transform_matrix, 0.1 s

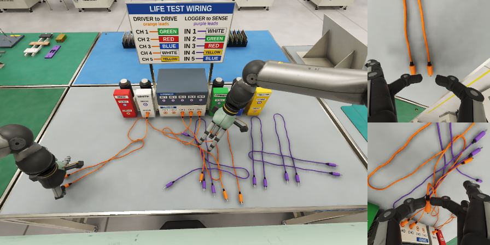R 511 -139 96, -9 30 -95, -82 52 25, 5, tips 0 -14 129, 23 77 145, 0 9 131, -23 78 145. L 340 462 37, 1 23 -97, -93 -34 -9, 23, tips 0 22 129, 23 -99 132, 0 -20 130, -23 -102 129. Base. Head -2 53. Camera 129 -1 697, 60 -2 -80, -3 -100 0
right matrix: -0.566 -0.819 -0.093 0.511 -0.800 0.519 0.301 -0.139 -0.198 0.245 -0.949 0.096; gripper: 0.005; thumb: 0.000 -0.014 0.129; index: 0.023 0.077 0.145; middle: 0.000 0.009 0.131; ring: -0.023 0.078 0.145
left matrix: 0.355 -0.935 0.012 0.340 -0.911 -0.343 0.230 0.462 -0.211 -0.093 -0.973 0.037; gripper: 0.023; thumb: 0.000 0.022 0.129; index: 0.023 -0.099 0.132; middle: 0.000 -0.020 0.130; ring: -0.023 -0.102 0.129
base: 0.000 0.000 0.000
head: -0.033 0.927

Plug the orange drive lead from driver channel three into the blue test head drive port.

right matrix: -0.751 -0.658 -0.055 0.517 -0.633 0.693 0.344 -0.191 -0.188 0.294 -0.937 0.084; gripper: 0.000; thumb: 0.000 0.002 0.118; index: 0.023 0.078 0.145; middle: 0.000 -0.016 0.111; ring: -0.023 0.077 0.145
left matrix: 0.355 -0.935 0.013 0.340 -0.911 -0.343 0.230 0.462 -0.211 -0.093 -0.973 0.037; gripper: 0.024; index: 0.023 -0.104 0.127; ring: -0.023 -0.102 0.130
